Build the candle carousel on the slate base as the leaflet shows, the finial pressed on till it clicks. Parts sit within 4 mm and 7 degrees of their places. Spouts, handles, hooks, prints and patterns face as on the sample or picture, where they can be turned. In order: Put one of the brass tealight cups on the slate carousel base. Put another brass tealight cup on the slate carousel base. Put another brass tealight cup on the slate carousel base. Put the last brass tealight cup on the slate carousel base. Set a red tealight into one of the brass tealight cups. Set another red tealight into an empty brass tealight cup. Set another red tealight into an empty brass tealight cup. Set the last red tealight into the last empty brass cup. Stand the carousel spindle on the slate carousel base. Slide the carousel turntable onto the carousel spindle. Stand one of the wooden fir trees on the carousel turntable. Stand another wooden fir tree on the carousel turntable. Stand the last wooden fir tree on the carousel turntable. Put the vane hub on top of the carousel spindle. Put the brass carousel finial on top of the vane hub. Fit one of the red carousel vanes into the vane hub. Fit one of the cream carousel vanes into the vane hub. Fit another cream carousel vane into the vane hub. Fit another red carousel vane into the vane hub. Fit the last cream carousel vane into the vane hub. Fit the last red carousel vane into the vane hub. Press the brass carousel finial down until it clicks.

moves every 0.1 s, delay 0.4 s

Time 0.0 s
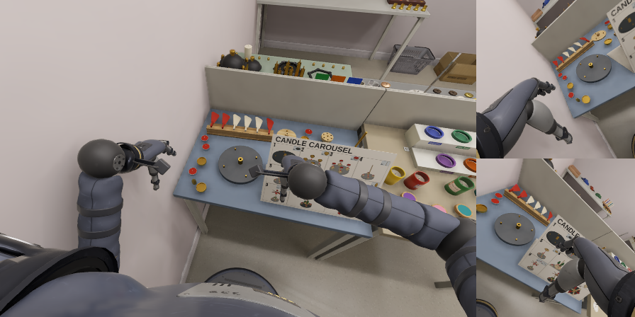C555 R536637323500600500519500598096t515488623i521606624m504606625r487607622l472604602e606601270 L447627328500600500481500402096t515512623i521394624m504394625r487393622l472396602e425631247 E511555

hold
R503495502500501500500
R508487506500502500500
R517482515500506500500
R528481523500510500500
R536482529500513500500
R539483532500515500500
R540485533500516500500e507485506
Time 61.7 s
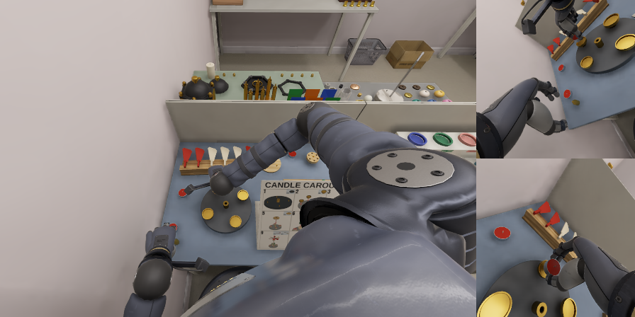C555 R479685344500600500475500597032t515522624i523569626m507569625r490543556l478542551e549592340 L447669283478598497513500401052t515487625i524420626m506420625r490459566l479461559e446631181 E465555

hold
hold
hold
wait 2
R500504500e497500500
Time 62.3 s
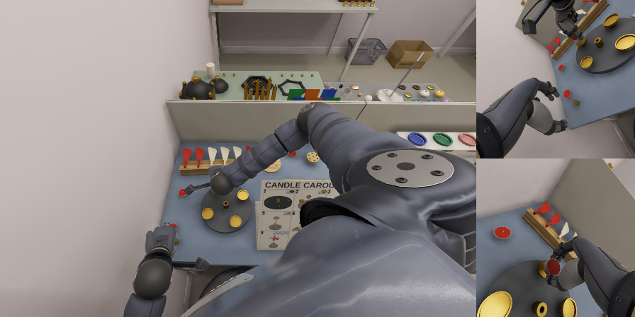C555 R479685344500600500474500597032t515522624i523569626m507569625r490543556l478542551e549592340 L447669283478598498513500401052t515487625i524420626m506420625r490459566l479461559e446631182 E465555

R499507500e496502499
R499507501500500501500e497503499
R500506501
R501505500
hold
R500503500
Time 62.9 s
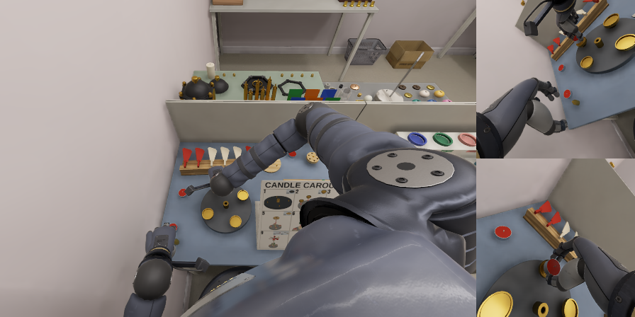C555 R478687344500600500474500597032t515522624i523569626m507569625r490543556l478542551e548593340 L447669283478598498513500401052t515487625i524420626m506420625r490459566l479461559e446631182 E465555

R500503500
R500506500
R500507499
R500505499
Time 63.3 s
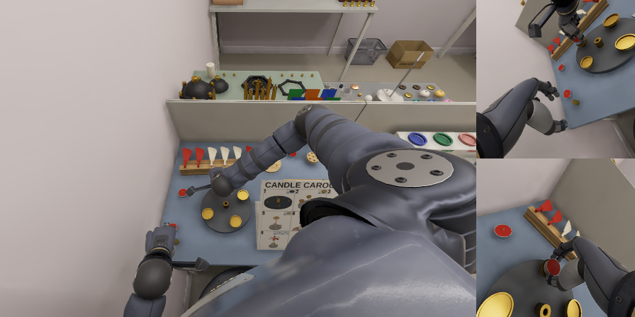C555 R478688344499600500474500597032t515522624i523569626m507569625r490543556l478542551e548593340 L447669283478598497513500401052t515487625i524420626m506420625r490459566l479461559e446631182 E465555

hold
hold
Rt501506499i500497499m500497499
Rt500501500i500500501m500499500
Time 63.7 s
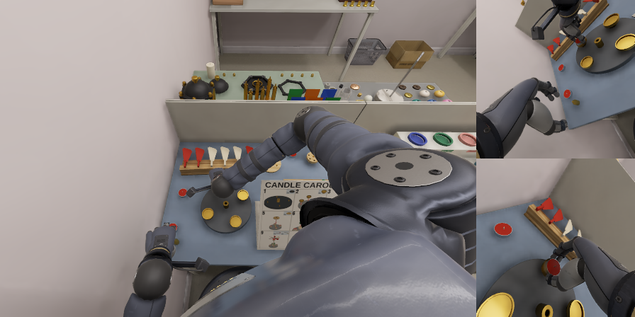C555 R478690345499600500474500597032t515522624i523568626m506569625r490543556l478542551e548594339 L447669283478598498513500401052t515487625i524420626m506420625r490459566l479461559e446631182 E465555

Rt500499500i500502500m500502500
Rt500498500i500503500m500503501
Rt500497500i500504500m500505501
Rt500493500i500509500m500509501r500499502l500499501
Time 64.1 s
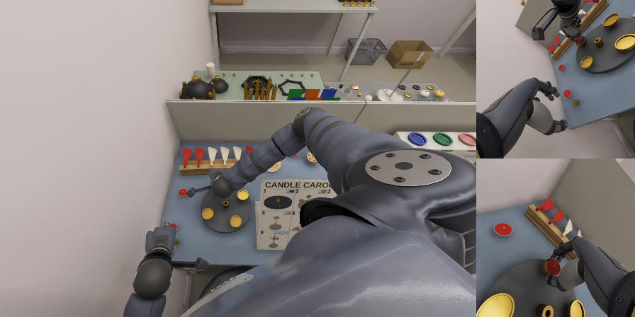C555 R478690345499600500474499597032t515522624i523568625m506569625r490543556l478542551e548594339 L447669283478598498513500401052t515487625i524420626m506420625r490459566l479461559e446631182 E465555

Rt500495500m500509501r501496503l501497503
Rm500508501r500499505l501498505
Ri500501500m500502500r500499504
Rm500499500r500501505l500500502
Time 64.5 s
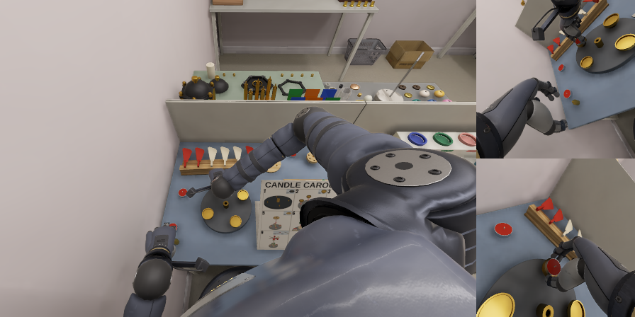C555 R478691345499600500474500597037t515519625i524572626m506571625r490543556l478542551e547594339 L447669283478598498513500401052t515487625i524420626m506420625r490459566l479461559e446631182 E465555

R500495500l500500502
R500487501r500500502
R500481503r500500502l501500502
R501479507e505486507
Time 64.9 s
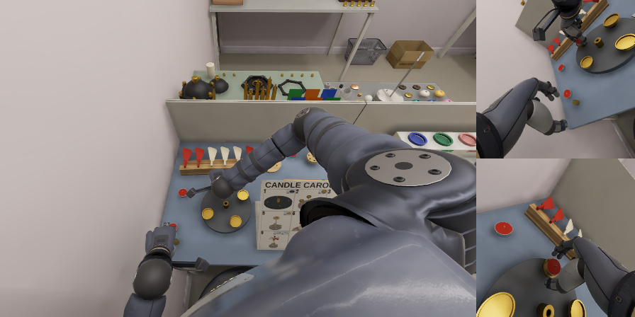C555 R479691344499600500474500597051t515515625i524579626m506581626r490541561l478539555e548595339 L447669283478598497513500401052t515487625i524420626m506420625r490459566l479461559e446631182 E465555

R503482514500501499500r500500502l500500502
R504489523501502499500r500499501
R510496528500502499500l500500501
R520500529500503498500
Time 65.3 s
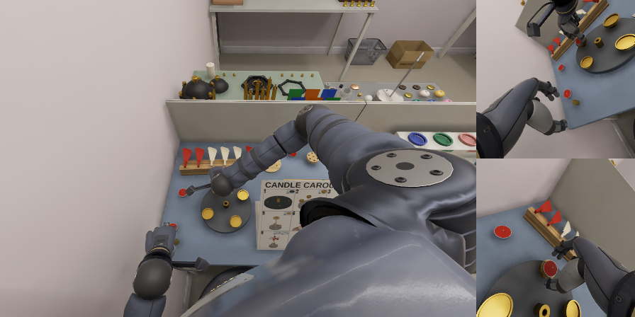C555 R479685345499600500474500597050t515514625i524579626m506579626r490541565l479539558e550591341 L447669283478598498513500401052t515487625i524420626m506420625r490459566l479461559e446631182 E465555

R531503529501503498500e519490502
R541504528501503498500e525488501
R548504528500504498500e530488499
R551504526500504498500e531489497
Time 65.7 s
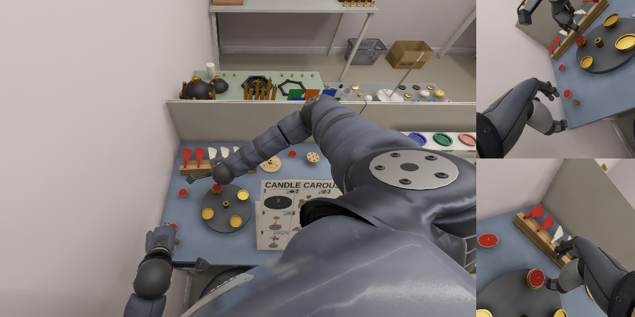C555 R481681354500600500476500597050t515514625i524579626m506579626r490540566l478539559e552587342 L447669283478598498513500401052t515487625i524420626m506420625r490459566l479461559e446631182 E465555

R551505524501504498500e530490495
R552505523501504498500e528490494
R552505521500504497500e525490494
R552504521500504497500e524490493
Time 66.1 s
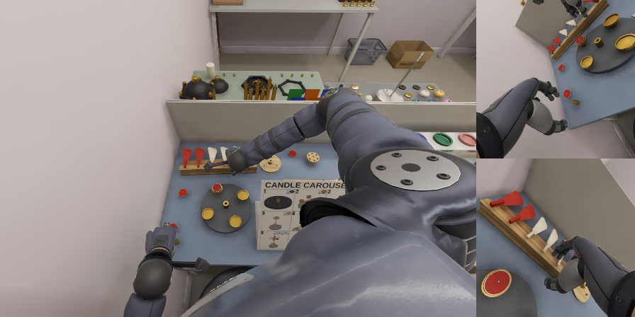C555 R497683366504600501481500598050t515514625i524579626m506579626r490540566l478539560e562583342 L447669283478598498513500401052t515487625i524420626m506420625r490459566l479461559e446631182 E465555

R552504521500504498500e522491493
R552504521500503498500e520492493
R552505521501503498500e517494493
R552505521501504498500
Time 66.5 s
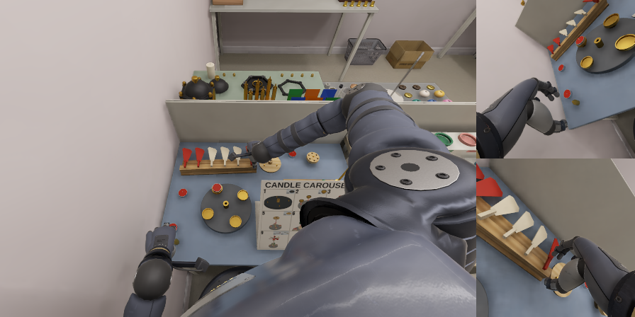C555 R520685376507600501487500599050t515514625i524579626m506579626r490540566l478539560e574578340 L447669283478598498513500401052t515487625i524420626m506420625r490459566l479461559e446631182 E465555

R551506521500504498500
R549507520500504497500
R542510516500503498500
R530511512500502499500
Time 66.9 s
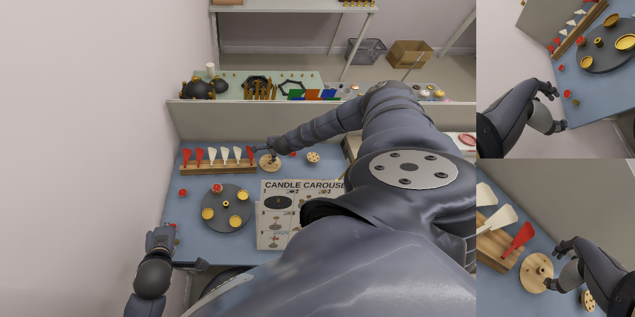C555 R545687386510599501493500600050t515514625i524579626m506579626r490540566l478539560e584575336 L447669283478598498513500401052t515487625i524420626m506420625r490459566l479461559e446631182 E465555

R517509507500501499500
R506504503
hold
hold
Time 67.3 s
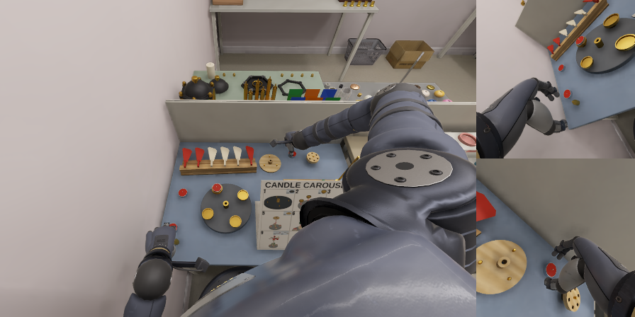C555 R563690393513599500498500600050t515514625i524579626m506579626r490540566l478539560e586576335 L447669283478598498513500401052t515487625i524420626m506420625r490459566l479461559e446631182 E465555

hold
hold
hold
hold
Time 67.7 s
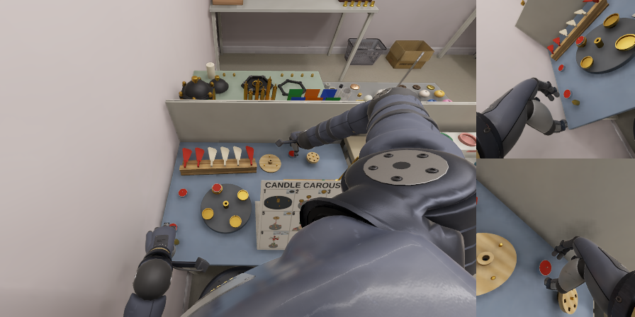C555 R567693395514599500498500600050t515514625i524579626m506579626r490540566l478539560e586577334 L447669283478598498513500401052t515487625i524420626m506420625r490459566l479461559e446631182 E465555

hold
R499508500
R499515500e489511502
R499518499e487514502
R499516500
R500510500
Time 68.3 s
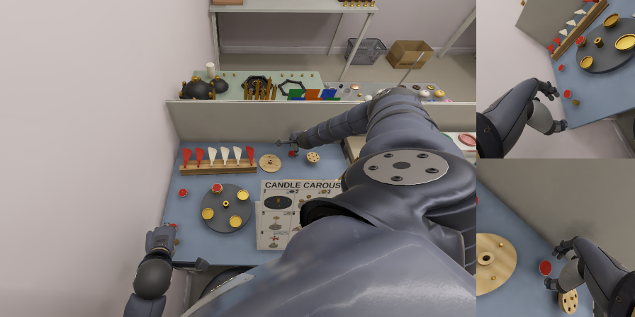C555 R567693395514599500498500600050t515514625i524579626m506579626r490540566l478539560e586577335 L447669283478598498513500401052t515487625i524420626m506420625r490459566l479461559e446631182 E465555

hold
hold
hold
Rt500505500i500495500m500495500
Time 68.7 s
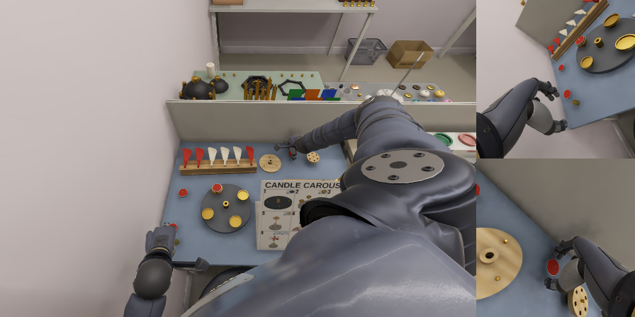C555 R567700395514599500498501600050t515514625i524579626m506579626r490540566l478539560e581583335 L447669283478598498513500401052t515487625i524420626m506420625r490459566l479461559e446631181 E465555

R500500500
Rt500505500i500494500m500494500
Rt500504500i500493500m500494500
Rt500504500i500493500m500494500
Rt500505500i500493500m500494500
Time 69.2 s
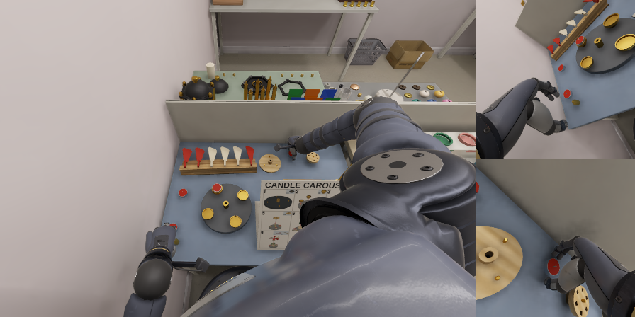C555 R567700395514599500498500600045t515517625i524576626m506576626r490540566l478539560e580584335 L447669283478598497513500401052t515487625i524420626m506420625r490459566l479461559e446631181 E465555

Rt500501499i500498499m500499499
Rt500506499i500497499m500498499
Rt501511498i499495498m500496498r500500497l501500498
Rt501513497i499494498m500495498
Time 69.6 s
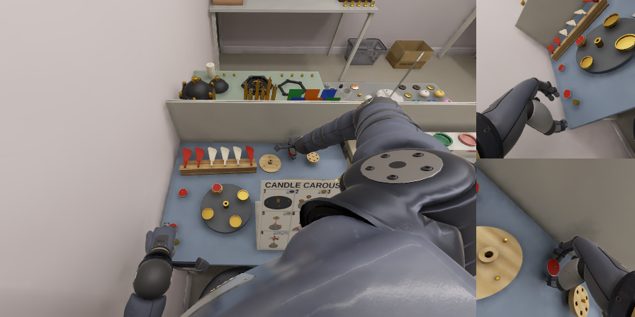C555 R567700395514599500498500600035t515520625i524570626m506570626r490540566l478539560e580584335 L447669283478598498513500401052t515487625i524420626m506420625r490459566l479461559e446631182 E465555

R498495499t501512498r500500497l501500497
R496488497t501512498i499493499m500494499r500500497
R489482492500503500500r500500497l501500497
R477481484500508500500r500500497
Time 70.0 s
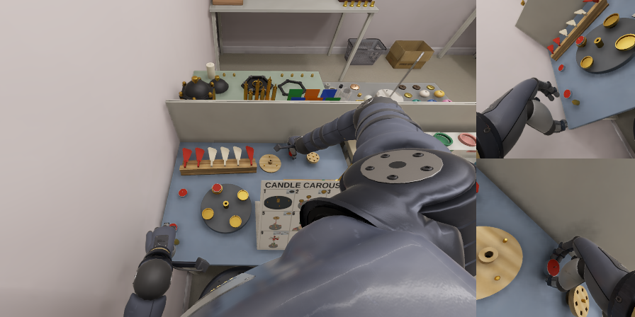C555 R567700395514599500498500600033t515521624i524568626m506569625r490540565l479539559e580584335 L447669283478598497513500401052t515487625i524420626m506420625r490459566l479461559e446631181 E465555

R465483477500512500500
R457486472500513500500r500501497l500500498e492496506
R454489469500514500500e485501508
R453491469500515500500e480507508
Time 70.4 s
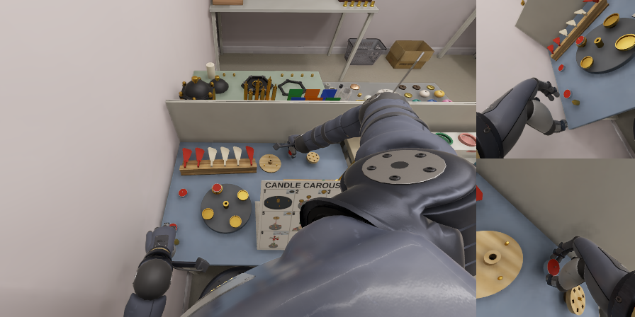C555 R563695392514599500502500600032t515521624i524568626m507568626r490540561l479539555e583579335 L447669283478598497513500401052t515487625i524420626m506420625r490459566l479461559e446631181 E465555

R453492468500515499500r499501498l500501499e477511507
R453492468499515499500e472513507
R454492468499515500500e471513506
R455493468500514500500r500502499l500501499e468514505
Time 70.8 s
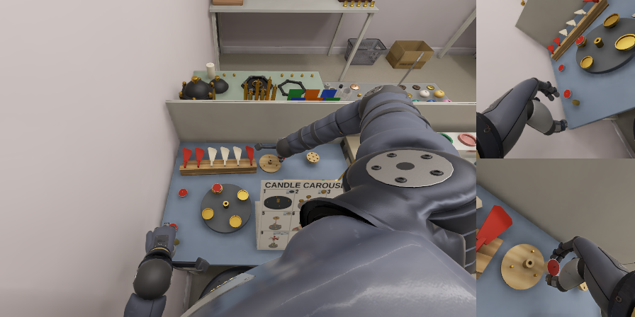C555 R545689380513599497522500598032t515521624i524568626m507568626r491541558l479539553e579579338 L447669283478598497513500401052t515487625i524420626m506420625r490459566l479461559e446631182 E465555

R456493466500514500500e465516503
R456492464500515500500e464516501
R462493463500514500500e467516499
R470494465500512500500
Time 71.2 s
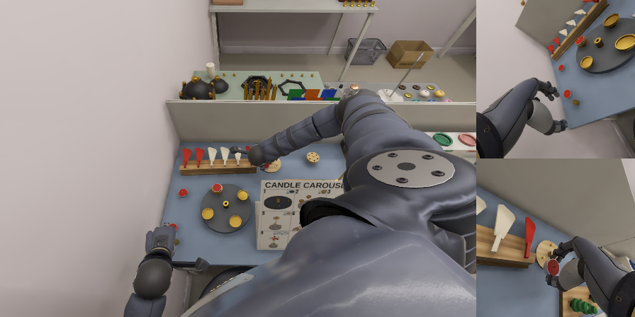C555 R525686367512599494543500590032t515521624i524568626m507568626r490541556l479540552e566585341 L447669283478598497513500401052t515487625i524420626m506420625r490459566l479461559e446631182 E465555

R482496467499510500500
R494498468499509500500
R502503473500507500500
R503509482500505500500
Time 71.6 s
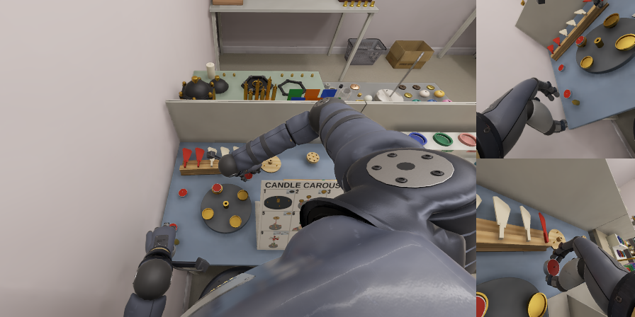C555 R510683353511599492559500581032t515521624i524568626m507568626r490543556l478541551e555590341 L447669283478598497513500401052t515487625i524420626m506420625r490459566l479461559e446631182 E465555

R502510490
R501505496
hold
hold
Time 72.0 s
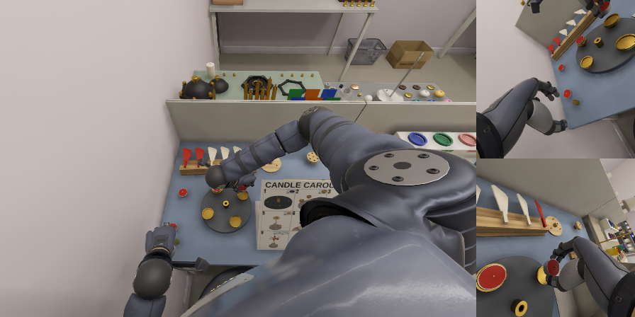C555 R505682340510599491569500572032t515521624i524568626m507568626r490543556l478541551e551595338 L447669283478598497513500401052t515487625i524420626m506420625r490459566l479461559e446631182 E465555

R500500500500501500500
R500500500
hold
hold
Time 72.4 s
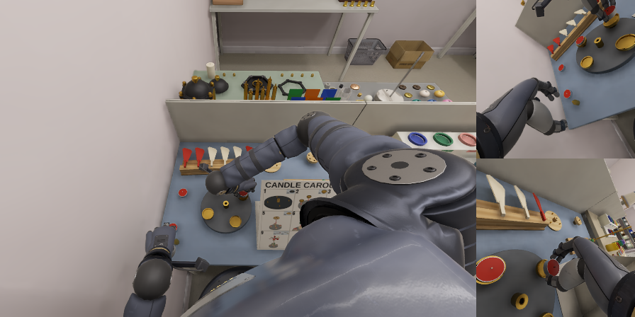C555 R506685337510599490570500571032t515521624i524568626m507568626r490543556l478541551e550597337 L447669283478598498513500401052t515487625i524420626m506420625r490459566l479461559e446631182 E465555

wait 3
R500503501
R500506501
R500507501
R500506500500500501500
R500504500
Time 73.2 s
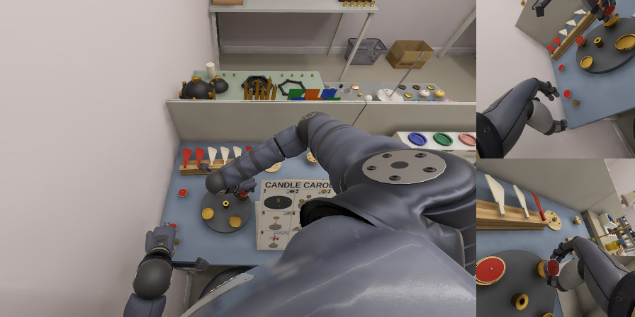C555 R506685337510599490571500570032t515521624i524568626m507568626r490543556l478541551e550597337 L447669283478598498513500401052t515487625i524420626m506420625r490459566l479461559e446631182 E465555

R500503500e497499501
R500503500
R499503500
R499505500
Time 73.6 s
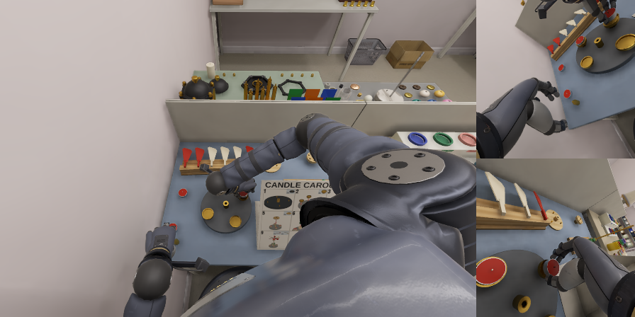C555 R506688337509599490571500570032t515521624i524568626m507568626r490543556l478541551e550598336 L447669283478598497513500401052t515487625i524420626m506420625r490459566l479461559e446631182 E465555

R500507499
R501505499
hold
R500502499
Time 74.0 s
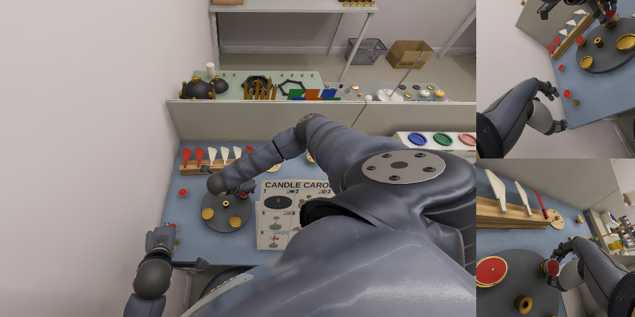C555 R506689338509599490571500570032t515521624i524568626m507568626r490543556l478541551e549598336 L447669283478598497513500401052t515487625i524420626m506420625r490459566l479461559e446631182 E465555

hold
hold
Rt502509499i499495499m500496499l500501500 L499500500500499497500
Rt500503500i500498500m500499500l500501500 L499499500501498493500
